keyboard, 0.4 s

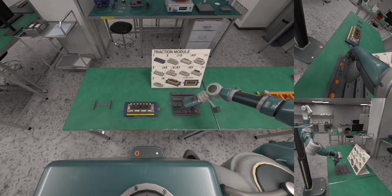R 260 624 252, 3 99 -13, -100 3 3, 2, tips 18 34 106, 18 58 108, 6 44 66, -10 41 59, -22 41 53. Base. Head 0 60. Camera 689, 0 87 50, 100 0 0

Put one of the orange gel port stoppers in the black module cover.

> a31 r15 w4 e8 x2
